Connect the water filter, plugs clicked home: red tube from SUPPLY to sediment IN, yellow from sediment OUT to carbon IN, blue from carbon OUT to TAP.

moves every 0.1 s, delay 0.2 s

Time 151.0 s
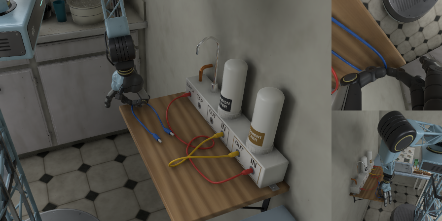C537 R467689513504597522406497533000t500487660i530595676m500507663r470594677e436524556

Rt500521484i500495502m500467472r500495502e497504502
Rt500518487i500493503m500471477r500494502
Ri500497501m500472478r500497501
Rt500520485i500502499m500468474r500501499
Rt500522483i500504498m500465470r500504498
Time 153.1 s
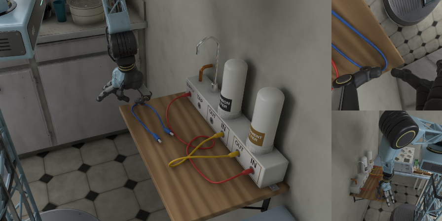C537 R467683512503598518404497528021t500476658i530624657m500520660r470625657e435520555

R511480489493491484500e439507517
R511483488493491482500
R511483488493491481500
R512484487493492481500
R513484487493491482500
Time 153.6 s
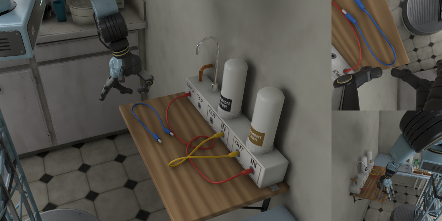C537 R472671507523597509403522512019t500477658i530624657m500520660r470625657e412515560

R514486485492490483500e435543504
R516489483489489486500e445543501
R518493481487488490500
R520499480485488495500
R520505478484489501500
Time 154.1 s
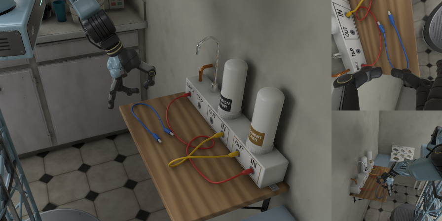C537 R480663499546589501412546491019t500477658i530624657m500520660r470625657e382531564

R518510480483492506500
R516513482483494509500
R515515484484495512500
R513515484485496513500
R512515486486497513500
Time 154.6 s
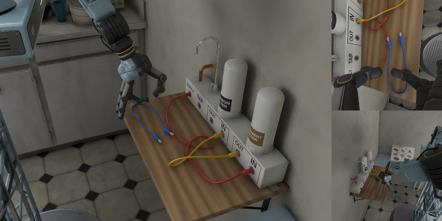C537 R488667489541590484413533465019t500477658i530624657m500520660r470625657e389537564

R511513488488498512500
R509511490489498511500
R507510490490498509500e557474483
R506509492492498507500e542485486
R505508494494499506500e529496490
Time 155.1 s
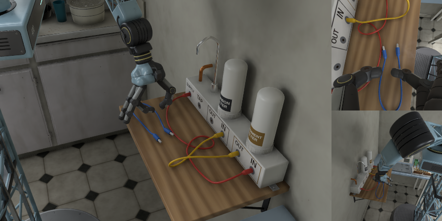C537 R493674483523591466411506455019t500477658i530624657m500520660r470625657e420523560

R505507495494499506500e511508498
R504508493493498506500e496523504
R502513495493496503500e486532508
R501517497494496501500e485532508
R501513498496497500500e490522505
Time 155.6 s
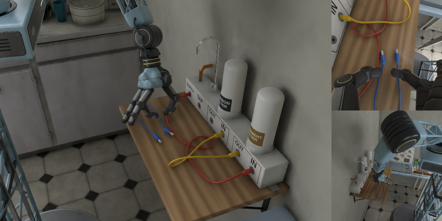C537 R496678480515589457413492452019t500477658i530624657m500520660r470625657e432523557

R501506499e496509502
Re500501500
R499500500
hold
hold
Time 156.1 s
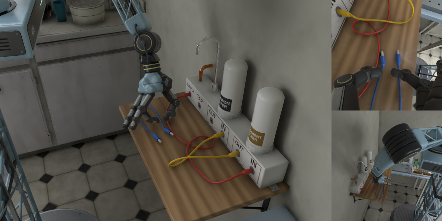C537 R496683479517587453414489449019t500477658i530624657m500520660r470625657e428532559

R500501499
R503506500501501500500
R505512501e505511499
R504516501501501500500e505515499
R500517500
R494511497
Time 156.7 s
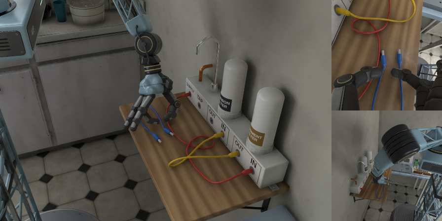C537 R497685480516587454414490450019t500477658i530624657m500520660r470625657e429534559

R491507494
R491505494
R493507495
R495506497
Rt500500501m500499500
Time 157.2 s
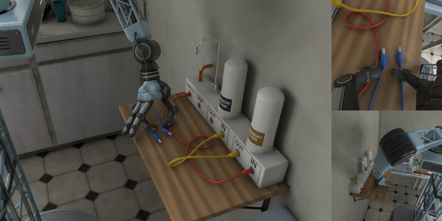C537 R495690478517587454414490450019t500477658i530624657m500520660r470625657e432537558

Rt500500501m500495501
hold
Rm500495500
Rm500494500
Rm500494500
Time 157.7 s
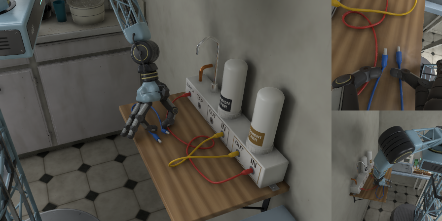C537 R494691478517587455414491450018t500476657i530624657m500517661r470625657e434536557

Rm500495500
Rm500494500
Rm500494500
Rm500494500
Rt500504500i500500501m500496498
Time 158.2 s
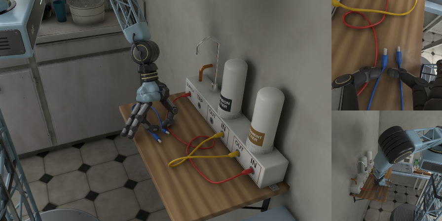C537 R494691478517587455413491451010t500476657i530624657m500509661r470625657e434535557

Rt500513496i500498502m500485490r500497503
Rt500504499i500499501m500495497r500499500
Rt500512495i500495505m500484490r500497502
Rt500520489i500492506m500475479r500494505
Rt500525485m500470472r500492506
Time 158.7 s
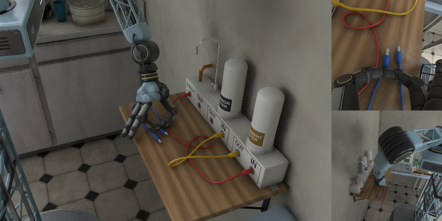C537 R494691478517587455414491451000t500479656i530623658m500499657r470623659e434536558

Ri500492506r500492506
Rt500524485i500492505m500472474r500492506
Ri500492505r500492505
Rt500521488i500496502m500476479r500496503
R498501498t500509495i500507496m500496493r500505496
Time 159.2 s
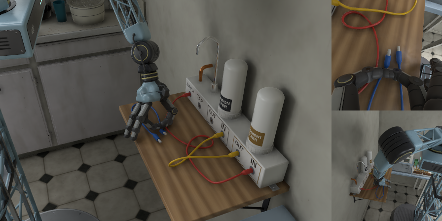C537 R494691478517587455414491451000t500481656i530613666m500497656r470614665e433536558

Rt500496500i500514490m500520502r500513491
R498501498t500492502i500514489m500527504r500513490
R501501500t500490503m500525505r500509492
R505500502t500490503m500519503
R506497503t500492503m500513502r500503497
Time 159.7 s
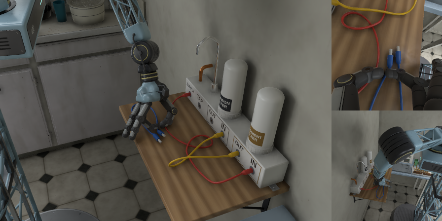C537 R493691478516587454414490451008t500480655i530620661m500511657r470621660e433536558

R504491502t500497503r500505496
R500485500t500503501m500497501
R497482498t500506500m500495500
R497485497
R498492498m500494500
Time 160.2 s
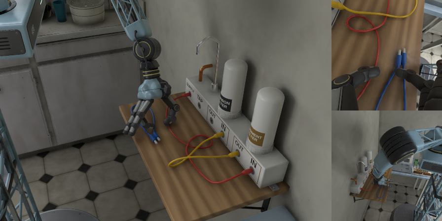C537 R495687479516587454414490450035t500472659i530624657m500530661r470621660e431534558

hold
Rt500500499i500500501m500495498
Rt500508495i500498502m500485492r500498501
Rt500501500i500500501m500499500r500502498
Rt500504498i500496503m500493498r500500499
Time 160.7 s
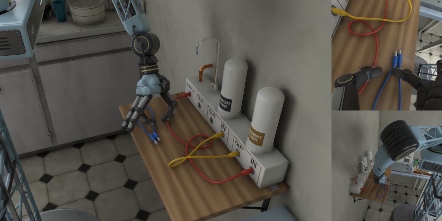C537 R494683478516587454414490450021t500477658i530625656m500521660r470623659e431530558

R500500499500501500500t500497502i500501499m500506504r500503497
R499501499500504500500i500501499r500505496
R497503498500508500500r500503497
R495505497500512500500
R494505495500515500500r500505496
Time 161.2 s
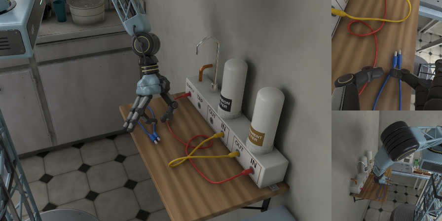C537 R494684478515587454413490452015t500479657i530623658m500518659r470619662e430532559

R494506494500517500500r500508493
R494507495500517500500e496522501
R495508495500514500500r500504496e499519500
R496509497500510500500e502515499
R499511498500505500500e505511498
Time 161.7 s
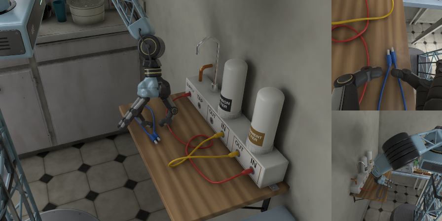C537 R491686476504587452403490476019t500478658i530624657m500520660r470624658e427541560

R500514499e505511498
R500509500
hold
Rt500503501m500496500
R499503500500500501500t500504501m500495500
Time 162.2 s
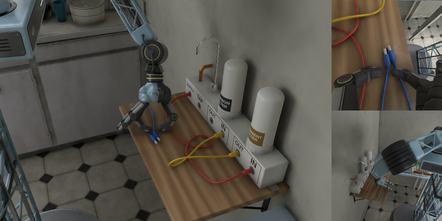C537 R490691475499587451402491485018t500479657i530624657m500520660r470625657e428546559

Rm500495500
Rt500503501m500495500
Rt500502501m500495500
Rt500502501m500495500
Rt500503501m500495500
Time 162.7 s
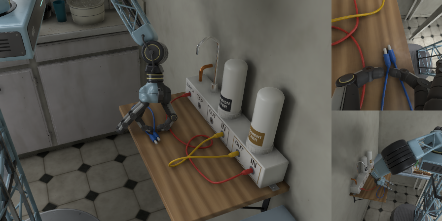C537 R490691475499588452402491485009t500482656i530624657m500514660r470625656e428546559

Rm500495500
Rt500503501m500495500
Rt500503501m500495500
Rt500503501m500494499
Rt500504498i500499501m500491494r500498502
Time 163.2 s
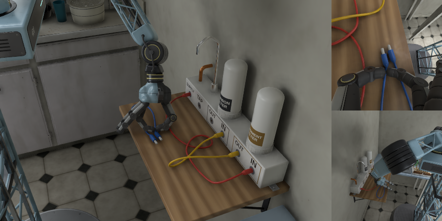C537 R490691475499588452402491485000t500485657i530624657m500508661r470625656e428546559

Rt500514492i500494505m500476483r500494505
Rt500522485i500493506m500465469r500493506
Rt500524484i500492506m500463466r500492506
Ri500492506r500492506
Ri500492506r500492506e507496498
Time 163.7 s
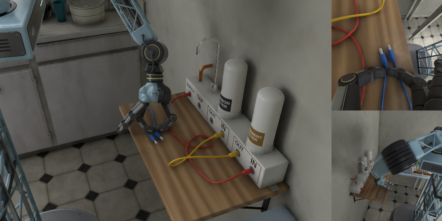C537 R490691475499588452402491485000t500486657i530620661m500507661r470620660e428546559

Ri500492505m500462466r500492505e514490496
Rt500523483i500492505r500492505e517487495
R499500499i500492505r500492505
R499490499500498500500i500492505r500492505
R499477499500496500500t500524483i500492505m500462465r500492505
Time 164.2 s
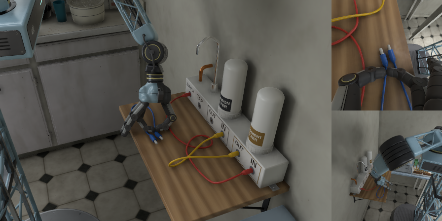C537 R490691475499588452402491485000t500487657i530608669m500507661r470608669e432542558

R500463500500495500500t500523484i500492504m500463467r500491504
R500458500500493499500t500520486i500493504m500467472r500491504
R502464502501489497500t500518489i500492504m500470477r500491504
R504475504502486494500t500515491i500494502m500474481r500492503e507453491
R504487504501487494500t500517489i500499500m500471477r500497501e517459487
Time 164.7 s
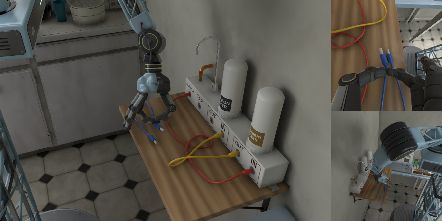C537 R490679475503588452403491478000t500487658i530597676m500507662r470596676e431529558

R503494503501490495500t500520486i500501499m500467473r500501499e522469485
R503498502501493496500t500522484m500464469r500504499e526475484
R502499502501493496500t500524482i500501499m500462465r500504499
R503499501501493496500t500525481i500501499m500460463
R504498501501492496500t500523483m500463467e556469459
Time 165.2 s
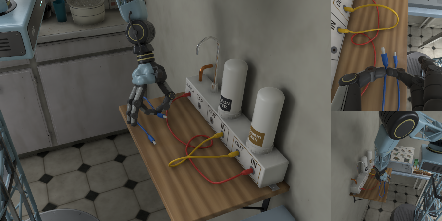C537 R492671477519588456409500459000t500487658i530593677m500507662r470592677e439510552

R504497502502491496500t500525481m500460462e550475460
R503496503502490495500e537484468
R503496504502489494500e526491477
R505495505502486492500e522496482
R506495505502483492500e518502486
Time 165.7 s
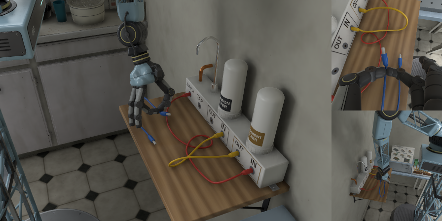C537 R494670479532587462416507446000t500487658i530594676m500507663r470594677e461498536

R507496506503481492500t500523483m500463466e514506491
R507496506502480492500t500526480m500460462e511510495
R507496507502480493500e508512498
R508497507501480494500e506513500
R509498507500480495500
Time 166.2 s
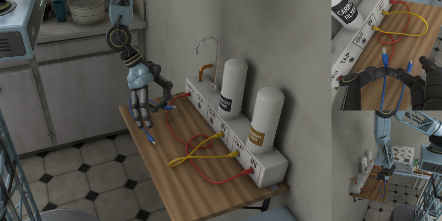C537 R498667483552582477437520425000t500487658i530594676m500507663r470594677e469499530

R510500508498479497500
R511502509496480500500
R512503509495480502500e500504502
R512505509493481504500e498501502
R511507510491483507500i500501500e496497501
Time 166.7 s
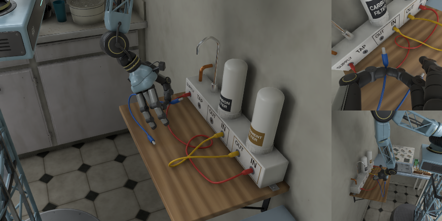C537 R502667488562579496467521408000t500487659i530594676m500507663r470594677e471503530

R511508510489484508500
R511507510489485509500
R511508510489486509500
R511510509490488508500
R511514508492489506500t500525481i500499500m500461463
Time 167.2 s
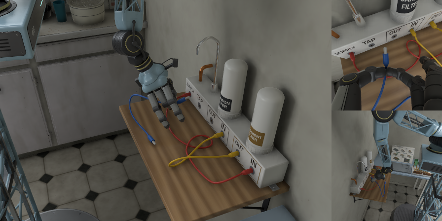C537 R508671493553585501495504400000t500487659i530595676m500507663r470594677e469502531

R511517507495492504500t500523483i500498501m500463467r500499500
R512520505498495502500t500520486i500495502m500467473r500496501e507519501
R512520504499497501500t500517489i500493503m500471478r500495502e507520501
R510520503500497500500t500515490i500496502m500475481e508520500
R508515503500498500500t500517488i500501500m500471477r500501500e507515499
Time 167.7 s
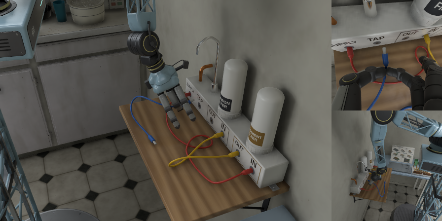C537 R513678497545590499512493401000t500487659i530593677m500507663r470593677e470506532

Rt500515490i500502499m500475481r500501499e504509499
R501502500i500503498r500503499
Rt500514491m500477483
R500500500i500503499r500503499
hold
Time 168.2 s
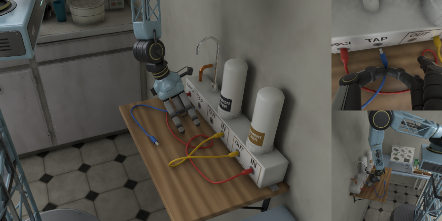C537 R516685498544590500515493401000t500487659i530591678m500507663r470591678e472512532

hold
R501496503i500501500
R502494505
R502494505
hold
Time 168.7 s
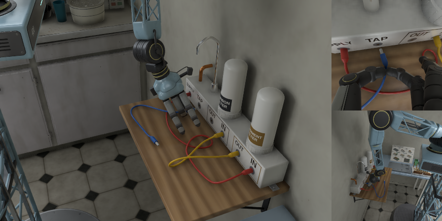C537 R516684498544590500514493401000t500487659i530594677m500507663r470594677e472511532

hold
hold
R501500500
R501499501
R502499501
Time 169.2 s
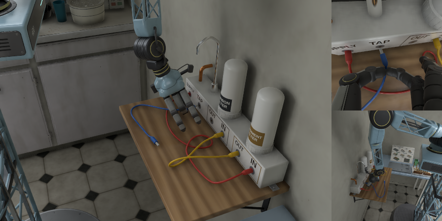C537 R517683500544590500515493401000t500487659i530595677m500507663r470594677e472510532

R504499502
R505499502
R506499502
R505500502500499500500
R504501504500497500500t500515490m500475481r500501499
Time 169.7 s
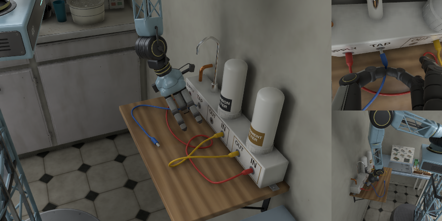C537 R518683501544590500514493401000t500487659i530595677m500507663r470594677e472509532

R501502504499495500500i500499500r500500499
R500502504499495500500e494504507
R500502504499495500500t500517488m500471477e494505507
R501501504499496500500t500520486i500501499m500468473r500501500e496503504
R501501502t500522484m500465470e499501501
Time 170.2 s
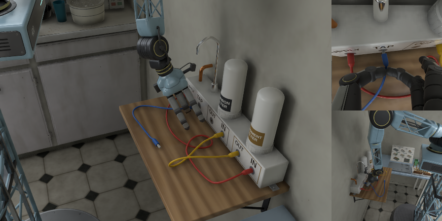C537 R519683502544590501519492402000t500487659i530594677m500507663r470594676e472510532

R501500501t500524482m500462466
Rt500526480m500460462
hold
hold
R503500502
R506500503
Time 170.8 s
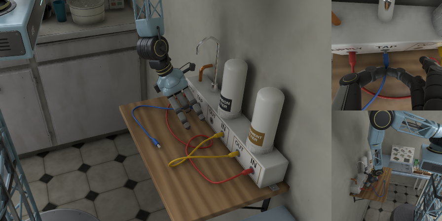C537 R519683503544590502523491403000t500487659i530595676m500507663r470595676e471511533

R508500504
R510500504
R510500504
R511500505500499499500
R513500506t500524481m500461464
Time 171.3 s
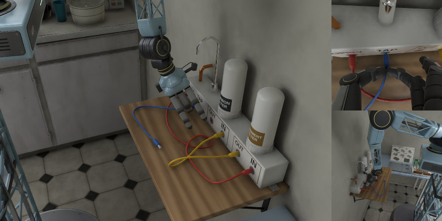C537 R521684503544590502523491403000t500487659i530595676m500507663r470595676e471511533

R513500506t500524482i500501500m500461465r500501500
R512498505t500524481m500461464
R512497505t500525481
Rm500460463
R511497505t500525480m500460462
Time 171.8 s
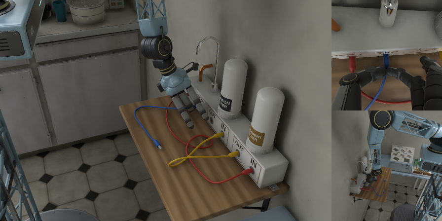C537 R522684504544590501523490403000t500487659i530596676m500507663r470596676e471511533

R507497503501500499500i500499500r500499500
R502499501
R498500500
R494500499
R495500498
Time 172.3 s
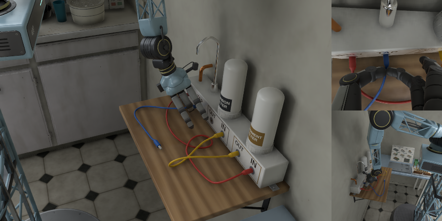C537 R522684504544590502523491403000t500487659i530595676m500507663r470595676e471511533

R496500499t500526480
hold
R496500499m500460461
hold
hold
R499500500t500523482i500503499m500463466r500503499
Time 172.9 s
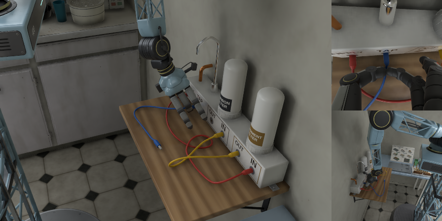C537 R521684504545589502523491403000t500488659i530595676m500507663r470595676e471511533

R500500500t500511490i500513494m500480482r500514493
R500500500t500496497i500522487m500503494r500521488
R499498500t500490499i500521486m500512497r500516490
R495489499500503500500t500489499i500516489m500514497r500516489
R491478496501506500500i500511492m500512501r500512490e489480502
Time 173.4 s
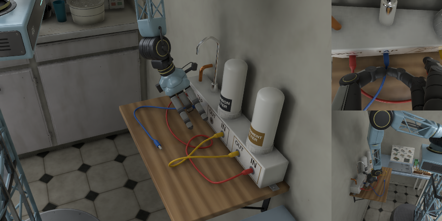C537 R521684504544590502523491403000t500487658i530606671m500508662r470607670e471511533

R487472492503509498500t500497500i500506495m500504501e488475501
R483472486505511496500e491477498
R482478481508513494500i500502498r500503497e498486496
R481485478511514492500i500504496r500503497
R480491477511514491500r500503497
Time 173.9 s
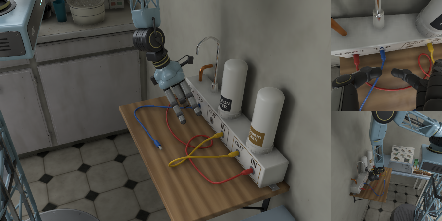C537 R517674501547588500512494401020t500477657i530622660m500521660r470620661e467502533

R480493476511514491500r500503497
R480495476509516493500i500503497r500503497e508511497
R481497476507518496500r500503497e505506499
R482499479504519499500i500503497
R483501480501520501500r500505496
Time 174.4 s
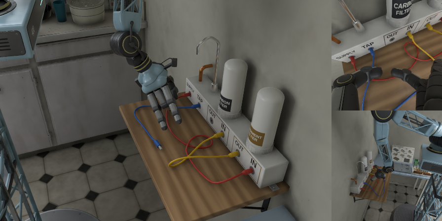C537 R507668489559581502487511401019t500477657i530622660m500520660r470617664e471503530

R484504481499520504500r500506495
R485505483498519506500i500503497
R487506485498519507500r500505496
R488507486497518508500r500505496e495495502
R489508486496518509500i500503497r500505496e492497506
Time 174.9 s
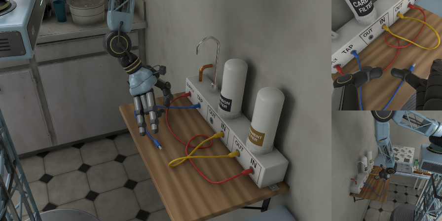C537 R499668479554583484455513412019t500478657i530621661m500520660r470619662e472502529

R489508486496518509500r500503497e490499509
R488508486496518509500i500503497
R489508486496518509500i500503497
R490510488496517509500i500503497
R493512491497515507500i500503497
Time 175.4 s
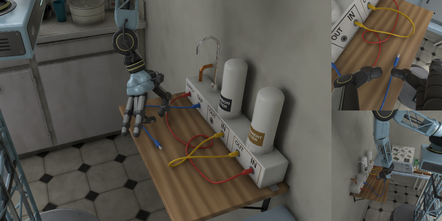C537 R493673471534587466429500430019t500478657i530619662m500520660r470624658e469501531

R496516495498511505500i500503497
R498519497499508502500i500504496
R500514499
Ri500506495
R500501500
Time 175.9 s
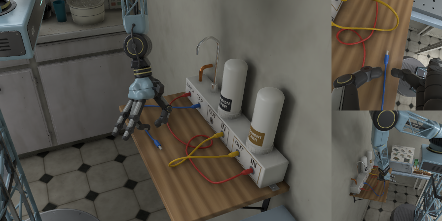C537 R489680466516588456415490448019t500478657i530615665m500520660r470624657e463511539

hold
Ri500505496
Ri500505496
Ri500505496
R500503497501500501500i500505496
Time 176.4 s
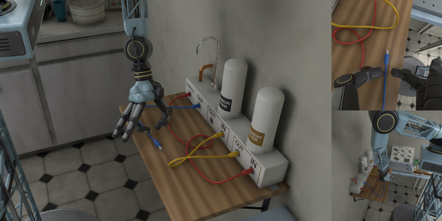C537 R489681466516588456415490449019t500478657i530618663m500520660r470624657e463513540

R501511495504499502500e534498473
R502517493505498502500e547499462
R502518494505498501500e543503463
R500516497504499501500i500502498e530506474
R499515500e517510486
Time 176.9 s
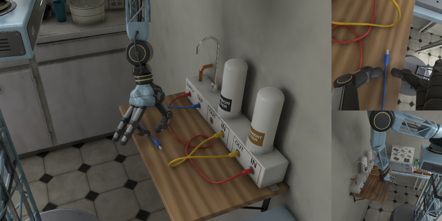C537 R489685465515590459415490448019t500478657i530623658m500520660r470624657e473513532

R501511500e508508495
Re504506497
R499503499i500502498m500498500
Rt500503502m500495500
Rm500495500
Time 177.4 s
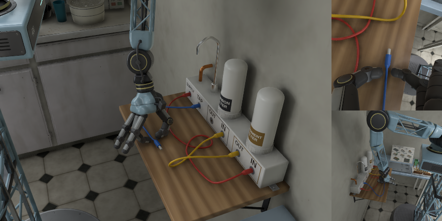C537 R489691465515592463416492446018t500479656i530623659m500520660r470624657e481516525

Rm500495500
Rt500502502m500495500
Rt500502502m500495500
Rt500502502m500495500
Rt500503502m500495500
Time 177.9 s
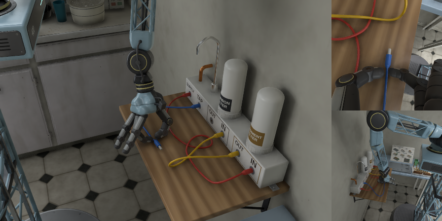C537 R490691465515592463416492447009t500482656i530622660m500514660r470624657e482516525

Rt500503501m500495500
Rt500503501m500495500
Rt500503501m500495500
Rt500503501
Rt500503499m500493496r500499501
